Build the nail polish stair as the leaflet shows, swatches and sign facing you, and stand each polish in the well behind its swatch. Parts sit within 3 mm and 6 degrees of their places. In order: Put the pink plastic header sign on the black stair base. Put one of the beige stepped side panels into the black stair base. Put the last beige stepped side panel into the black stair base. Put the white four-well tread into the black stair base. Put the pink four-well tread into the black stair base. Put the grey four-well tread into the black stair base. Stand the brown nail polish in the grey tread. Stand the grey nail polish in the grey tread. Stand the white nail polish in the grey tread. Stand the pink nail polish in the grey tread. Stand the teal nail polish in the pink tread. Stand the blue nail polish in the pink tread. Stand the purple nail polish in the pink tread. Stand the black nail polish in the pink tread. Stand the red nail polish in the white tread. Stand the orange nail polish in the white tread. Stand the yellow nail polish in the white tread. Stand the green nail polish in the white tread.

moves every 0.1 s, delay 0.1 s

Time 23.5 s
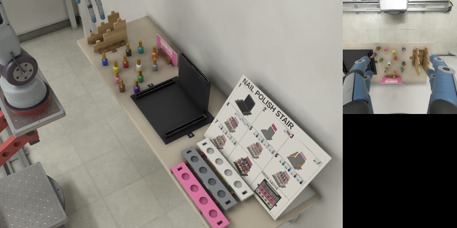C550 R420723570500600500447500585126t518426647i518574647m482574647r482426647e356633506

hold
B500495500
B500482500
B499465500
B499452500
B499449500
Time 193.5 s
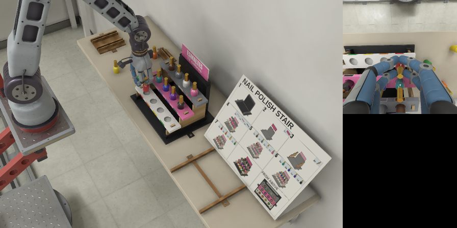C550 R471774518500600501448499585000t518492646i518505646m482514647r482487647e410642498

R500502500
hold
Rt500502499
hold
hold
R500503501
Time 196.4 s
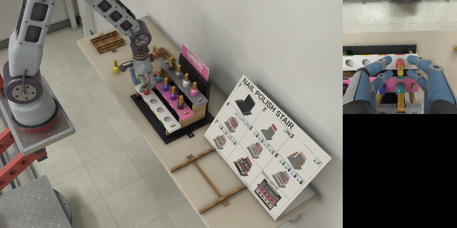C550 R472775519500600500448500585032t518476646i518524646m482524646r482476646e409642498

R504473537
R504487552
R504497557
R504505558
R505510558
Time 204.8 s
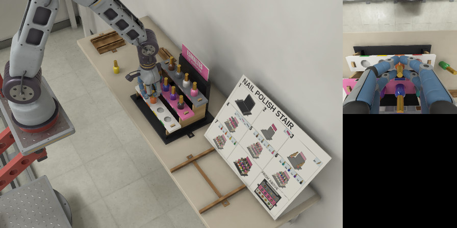C550 R479779507500600500448500585000t518493646i518506646m482513646r482486646e417645495

hold
R500499500t500500499i500499499m500496499r500503499
Rt500492500i500508500m500502500r500498500
Rt500484501i500518501m500508500r500492501
Rt500483501i500519501m500510500r500491501
Rm500509500r500492500
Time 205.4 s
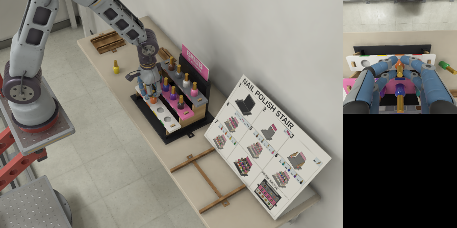C550 R479779507500600500448500585019t518482647i518516647m482517646r482482647e417645495

Rt500496500i500506500m500505500
hold
R500497500
R500491500t500501500
R497484504i500499500
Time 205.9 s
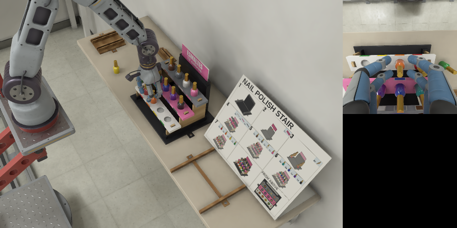C550 R479778507500600500448500585035t518474647i518525647m482524647r482476646e416644494

R492478510
R483479521t500501500
R474486534
R467496543
R465502545
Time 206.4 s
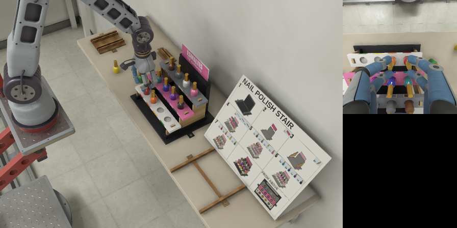C550 R471769517500600500448500585033t518476647i518524647m482524646r482476646e405640498

R465506545
R465507545
R465508545
R466509544
R466511545
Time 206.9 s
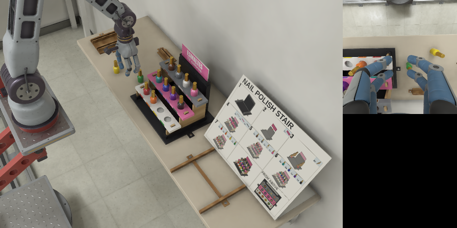C550 R453772540500600499448501585033t518476647i518524647m482524646r482476646e400640506

R466511544
R467513543
R470515540
R476517532
R485518520
